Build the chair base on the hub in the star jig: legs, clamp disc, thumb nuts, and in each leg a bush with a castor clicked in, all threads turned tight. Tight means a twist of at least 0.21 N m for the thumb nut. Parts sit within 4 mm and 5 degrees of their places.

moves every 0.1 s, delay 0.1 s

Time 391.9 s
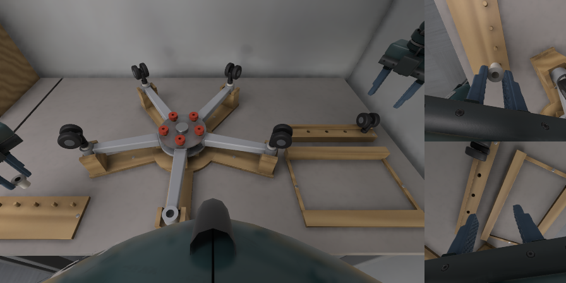C549 R615580359500600500556500417054e623530284 L401595307499600500545501589024e368538239 E500549

L560500504500504499500
Re500500499 L560500504500504499500e511494550
L561500503500504499500e516493554
L560499501500503500500e522493556
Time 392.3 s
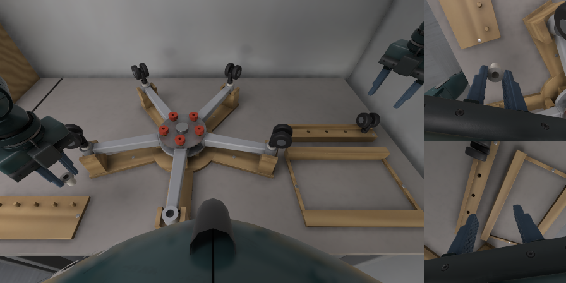C549 R615580359500600500556500417054e623530284 L426595308499600500551500586024e371536258 E500549

L559501498500503500500e525495554
L558500492500504499500e529496550
L558500485500504499500e535496549
L555500478500504500500
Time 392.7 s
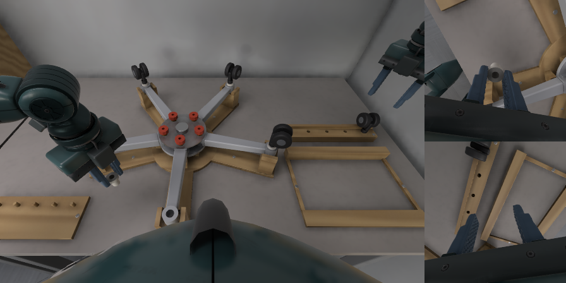C549 R615580359500600500556500417054e623530284 L451595308499600500555500583024e382534281 E500549

L553500473500504500500
L547500472500503499500
L540501475500502499500
L526507483
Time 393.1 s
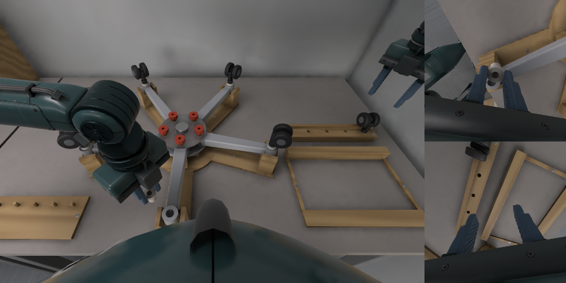C549 R615580359499600500556500417054e623530284 L473595298499600501559500580024e398533299 E500549

L513512491499501500500
L504510497
hold
hold
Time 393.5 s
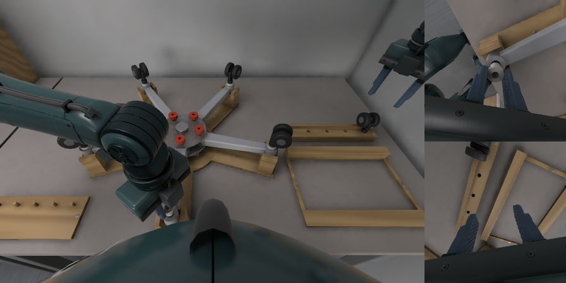C549 R615580359499600500556500417054e623530284 L480598293499600500561500580024e407535305 E500549

hold
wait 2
L499500500
hold
hold
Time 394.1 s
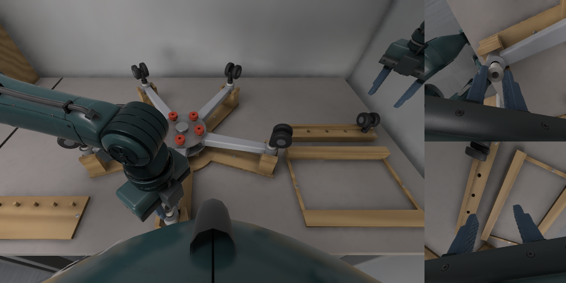C549 R615580359499600500556500417054e623530284 L480598293499600500561500580024e407535305 E500549

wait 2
L500501501
L500502501
L500503500
L500505500
L500506500
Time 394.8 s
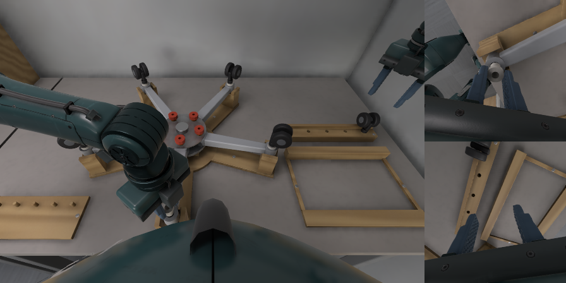C549 R615580359499600500556500417054e623530284 L480599293499600500561500580024e407536305 E500549

L500504500
hold
hold
L500509500
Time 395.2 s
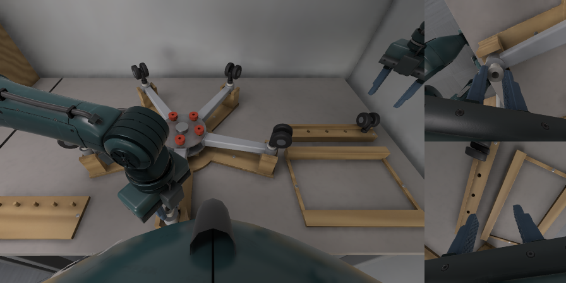C549 R615580359499600500556500417054e623530284 L480600293499600501561500580024e407537305 E500549

L500515500
L499519500
L499522500
L499520500
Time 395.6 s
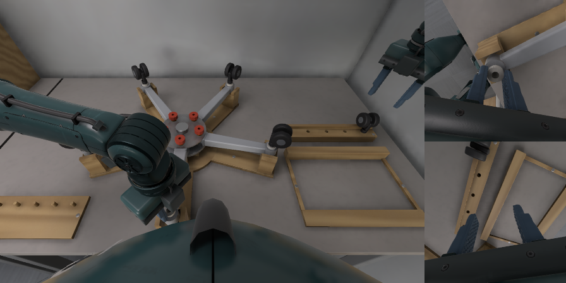C549 R615580359499600500556501417054e623530284 L480603294500600501561499579024e407538305 E500549

hold
hold
R507503507503490500500 L499506500
R514507513507479499500 L499501500500500500510
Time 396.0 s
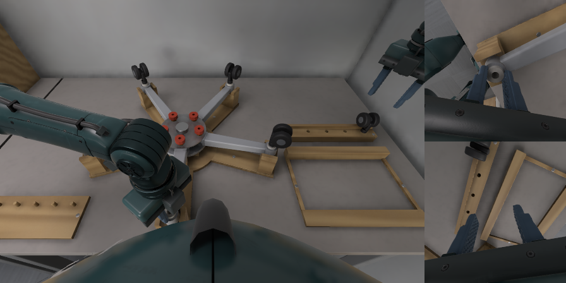C549 R615580359499600501557501418054e623530284 L480605294500600501561500580024e407540305 E500549

R523512519511468498500 L499500500
R528514523514461496500 L500497500
R532520525516457493500 L500484500e500488500
R531527524516458491500 L501468501e498477499
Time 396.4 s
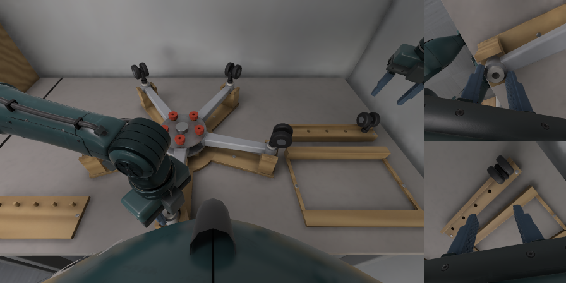C549 R625585367499599517588509454054e624533283 L480604293500600501561500580034e407539305 E500549

R525536520513466491500e503516497 L501453501e498471498
R518542514510475493500 L500444500e497467495
R509536509506486495500 L499438502e496463493
R504528503503494498500 L496443505500498500500
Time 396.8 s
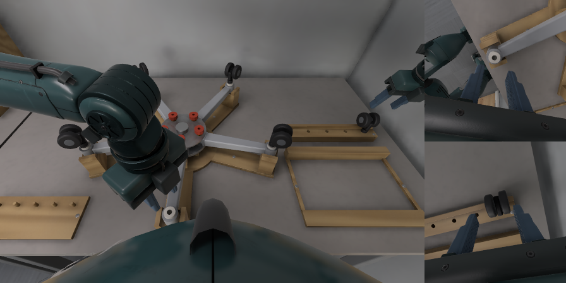C549 R635600374499594533600502497054e625539282 L480584293500600501561499580034e406528304 E500549

R500515501 L484457519500489500500
R500506500 L469477532499480500500
L454492535499474500500
L446499528500472500500
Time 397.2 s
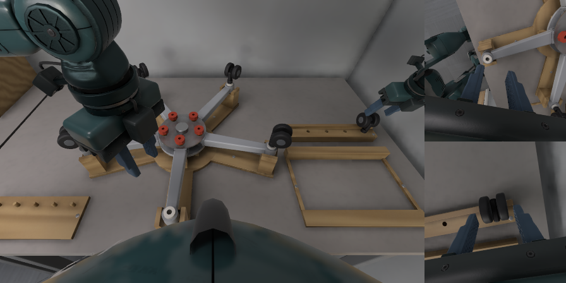C549 R635606375499594535600501500054e624543282 L471568302500600501544500590034e399521297 E500549

L442501522500471500500
L441500520500470501500e464509457
L441501519500471501500e471509459
L441501519500471501500e477508462
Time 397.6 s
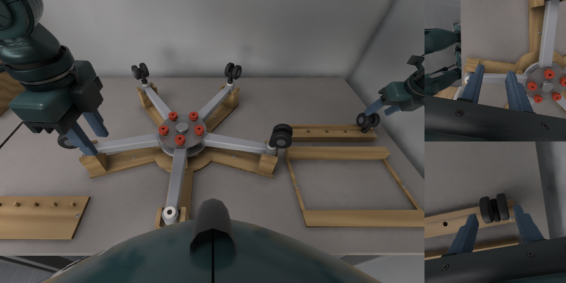C549 R635606375499594535600501500054e624543282 L448568311500600500504500600034e382525280 E500549

L441501520500471501500
L441500520500470501500
L440500520500470501500
L441500519500471501500
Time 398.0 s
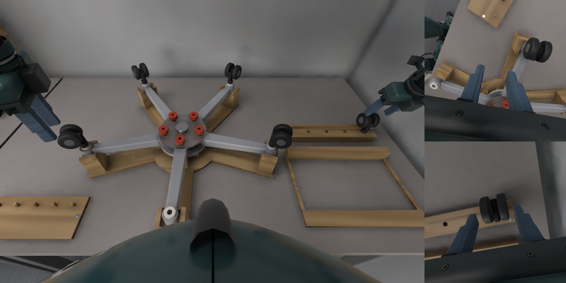C549 R635606375499594535600501500054e624543282 L423569319500600500462500593034e374529266 E500549

L444500518500473501500
L450502517500475501500
L464505513501482501500
L478508508501489501500
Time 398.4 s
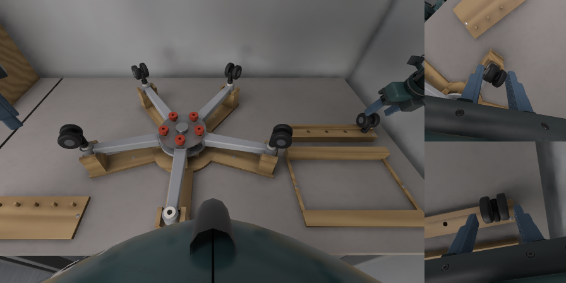C549 R635606375499594535600501500054e624543282 L401569326500600499431501572034e372532260 E500549

L491507503
hold
hold
hold
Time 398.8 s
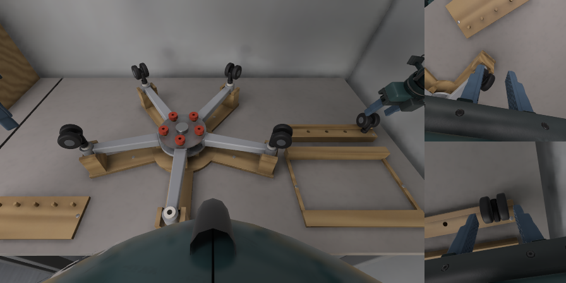C549 R635606375499594535600501500054e624543282 L397571327499600500426500568034e371533258 E500549

L500500501
hold
R499505500
R498513499499501499500
R498520499498501499500
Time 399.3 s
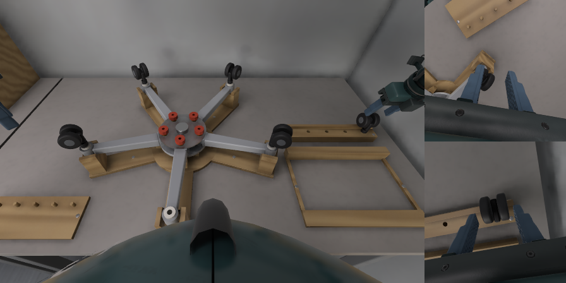C549 R635606375499594535600501500054e624543282 L397571327499600500426499568034e371533259 E500549

R499521499
R500515500
R500508500
hold
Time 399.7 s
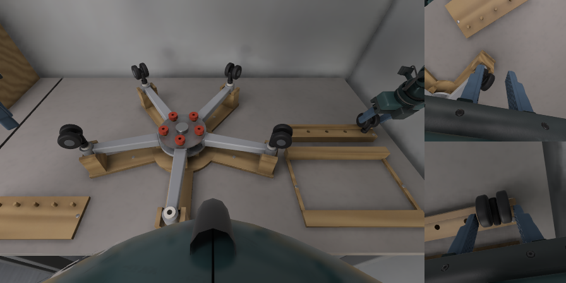C549 R635614374500594533600500499054e623546284 L397571327499600500426499568034e371533259 E500549

hold
R500500500500500500480
hold
hold
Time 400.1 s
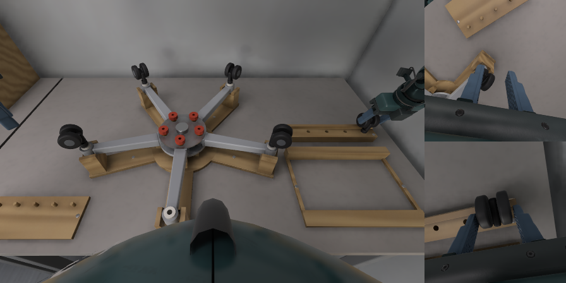C549 R635614374500594533600500499049e622546284 L397571327499600500426499568034e371533259 E500549

hold
hold
hold
R500484500
R500466500
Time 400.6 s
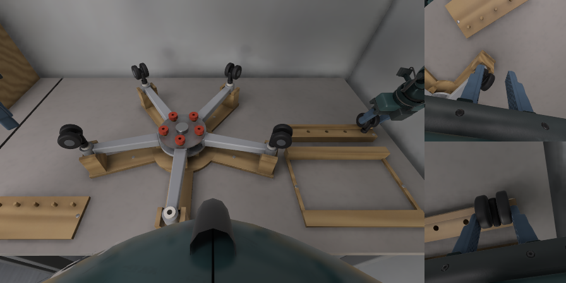C549 R635614374500594533600500499045e622546284 L397571327499600500426499568034e371533259 E500549

R500448500
R500441500
R500436500
R496436499500498499500
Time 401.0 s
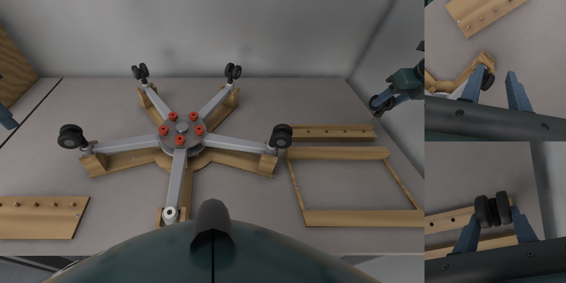C549 R635593374500594533600500499045e625539282 L397571327499600500426499568034e371533259 E500549

R485441493498492497500
R472451485496485495500
R459468478495477493500
R449483472493471492500e505490490
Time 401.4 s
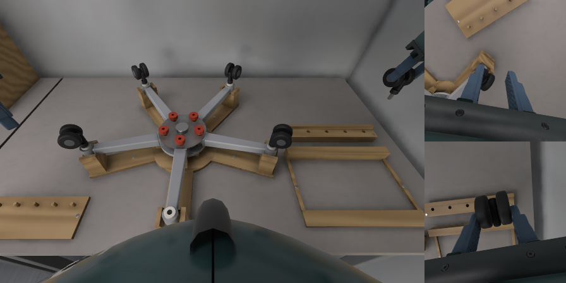C549 R627570370500595530599495514045e625531280 L397571327499600500426499568034e371533259 E500549

R443495469492468492500e504493492
R441499469492467493500
R442501469492467494500
R442502469492466494500
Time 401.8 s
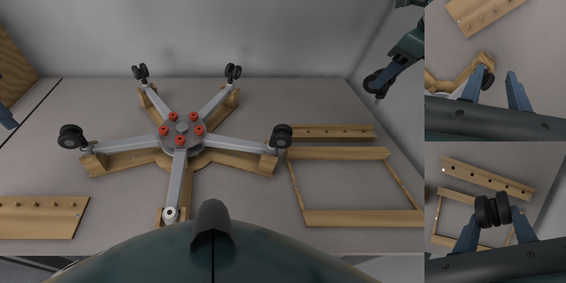C549 R604567358500598520582488556045e627528276 L397571327499600500426499568034e371533259 E500549

R442502469492466495500
R440502469492466496500
R441502469492466497500e489493515
R442501469492466498500
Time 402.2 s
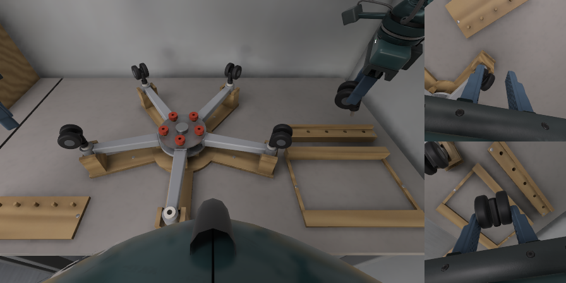C549 R580568345501599510545490589045e625527280 L397571327499600500426499568034e371533259 E500549

R441500468492466499500
R442501469492467500500
R441501469492466501500
R442500469492466502500e472495527
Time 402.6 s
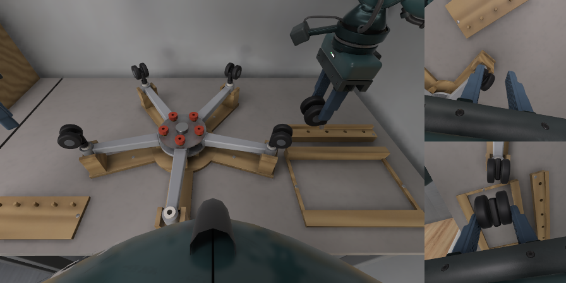C549 R556568332501600500498500600045e618524288 L397571327499600500426499568034e371533259 E500549

R442500469492466503500e468493527
R443500469492467503500
R442500469493467504500
R443500470493467505500
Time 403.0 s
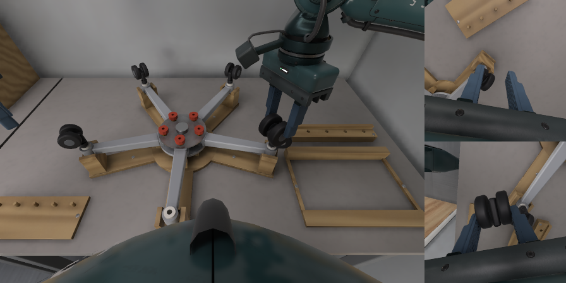C549 R532568319500599489451510587045e605522300 L397571327499600500426499568034e371533259 E500549

R443499470493467506500
R443499470492468507500
R442499469492467508500
R443501470493468508500
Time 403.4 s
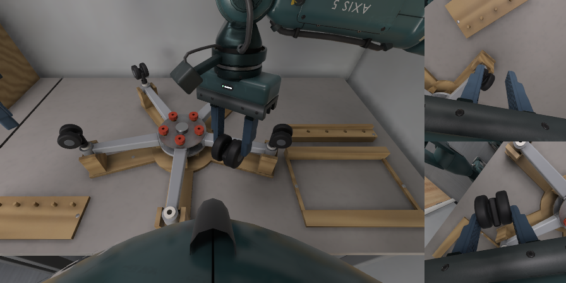C549 R508567306500598478416512553045e586523310 L397571327499600500426499568034e371533259 E500549

R444506470493469509500e445511511
R447514472493471509500e450516507
R458528477495476508500e459523504
R472539485497484506500e475528502
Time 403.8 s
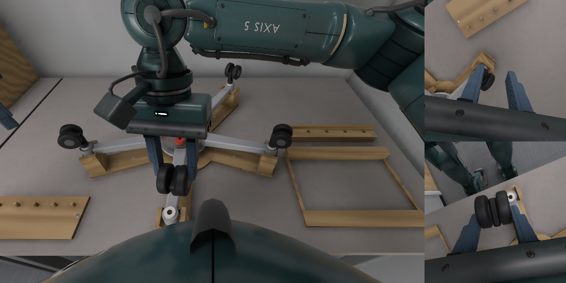C549 R486572294500595468401504511045e563528315 L397571327499600500426499568034e371533259 E500549

R486539493498492504500e489524501
R495530497
R499516499
R500505500
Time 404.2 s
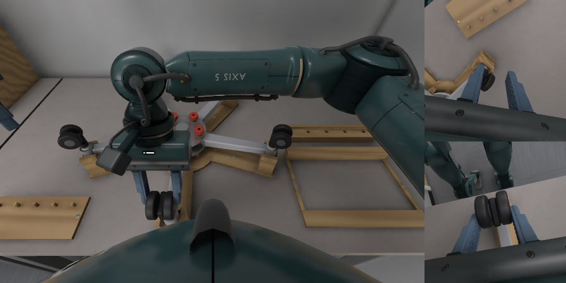C549 R480586291499594466400499500045e556538315 L397572327499600500426499568034e371533258 E500549

hold
hold
R500502500
R500505500500500499500
R500508500
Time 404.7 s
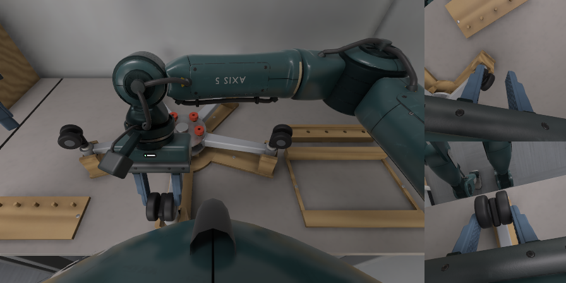C549 R480587291499594466400499501045e556539315 L397572327499600500426499568034e371533258 E500549

R500510500
R501513500
R501517500
R500520500
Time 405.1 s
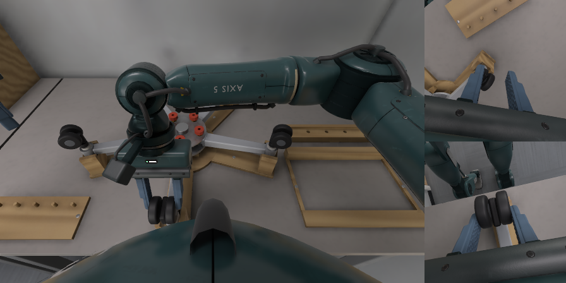C549 R480591291500594466400500501045e555541315 L397572327499600500426499568034e371533259 E500549

R500519500
R501519500
L499501501
hold
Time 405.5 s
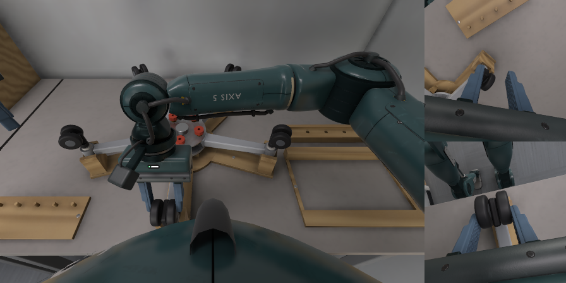C549 R480594292500594466400500501045e555543316 L397572327499600500426499568034e371533259 E500549

hold
R501508500
R500500500500500500500
R500498500
hold
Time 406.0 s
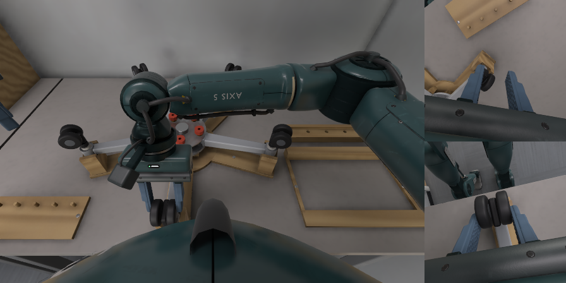C549 R480594291500594466400500501045e555543315 L397572327499600500426499568034e371533258 E500549

hold
hold
R500499500
R500500500500500500510
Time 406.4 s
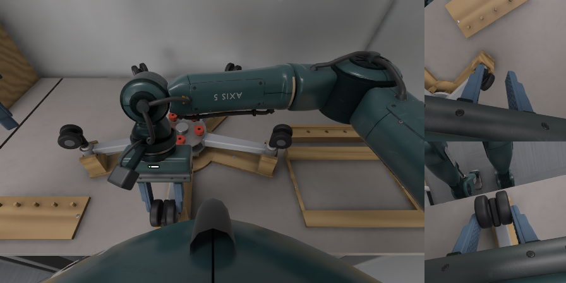C549 R480594291500594466400500501045e555543315 L397571327499600500426499568034e371533258 E500549

R500500500500500500509
hold
hold
R500498500
R500488500
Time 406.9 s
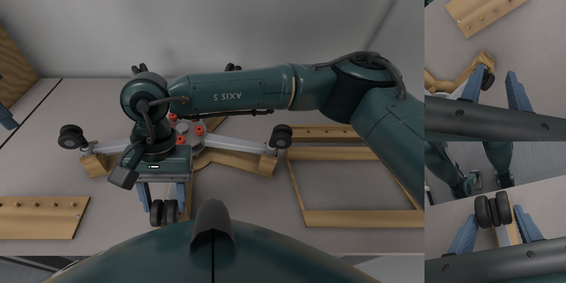C549 R480594291500594466400500501054e555543315 L397571327499600500426499568034e371533258 E500549

R500474500
R501459501500501500500
R504448502501503499500
R515448507503508497500
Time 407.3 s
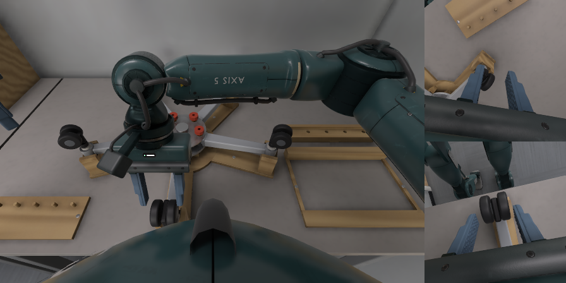C549 R480584291500594466400500501054e555538315 L397571327499600500426499568034e371533258 E500549

R527454513504515495500
R541469520506523493500e540471495
R549484523508529492500
R554495525509532492500
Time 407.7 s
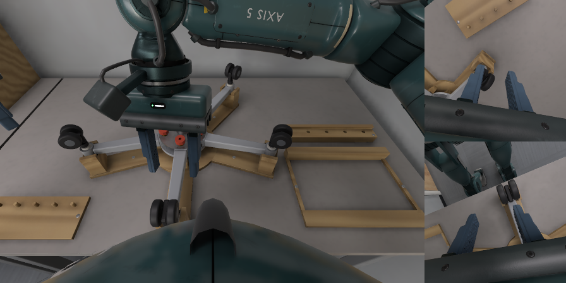C549 R490565296499596472402505521054e565525314 L397571327499600500426499568034e371533258 E500549

R555499526509533492500
R556501526509533493500
R555501526509532495500
R552501525509531496500
